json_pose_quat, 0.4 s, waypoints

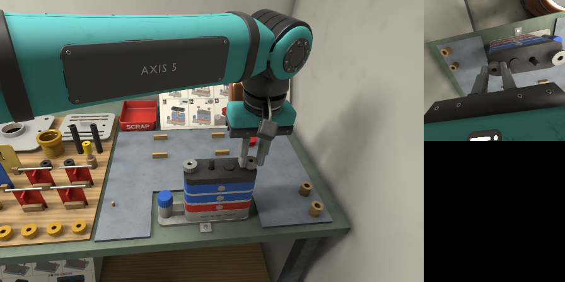R 682 -120 154, 0 0 -100, -81 58 0, 25. Camera 337 -333 512, 57 53 -63, 71 -70 5
{"arm": {"position": [0.682, -0.120, 0.154], "rotation": [0.001, 0.458, -0.889, -0.001], "gripper": 0.025}}

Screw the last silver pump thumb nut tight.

{"arm": {"position": [0.683, -0.119, 0.154], "rotation": [0.001, 0.023, -1.000, -0.002], "gripper": 0.018}}
